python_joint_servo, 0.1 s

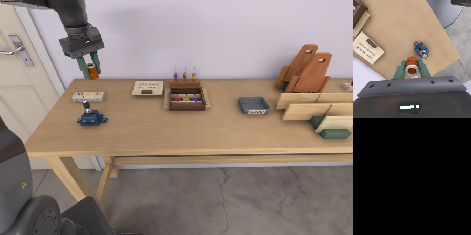R joints 34 25 81 0 74 -45, 416 -315 1057, 0 0 -100, -20 98 0, 33. Torso joints 433. Base. Camera -193 -136 1362, 54 -51 -67, -68 -73 1
arm.servo_j([0.585, 0.432, 1.409, -0.003, 1.296, -0.790])
arm.gripper.move(0.033)
torso.move(0.433)
base.move(0.000, 0.000, 0.000)

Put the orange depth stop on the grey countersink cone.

arm.servo_j([0.506, 0.387, 1.465, -0.001, 1.286, -1.040])
arm.gripper.move(0.023)
